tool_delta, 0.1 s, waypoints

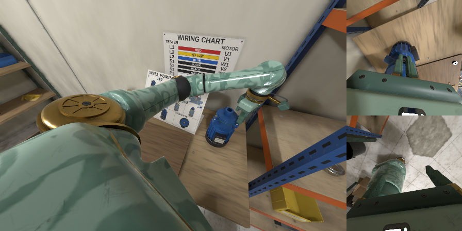R 329 612 -202, 0 100 -1, 47 -1 -88, 110. L 301 384 342, 0 100 -1, -82 0 -58, 9. Base. Head 55 46. Camera 600, 0 72 69, 100 0 0

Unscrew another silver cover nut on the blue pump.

R500500500500500499500 L499498500500499437491 B500500500 E497501
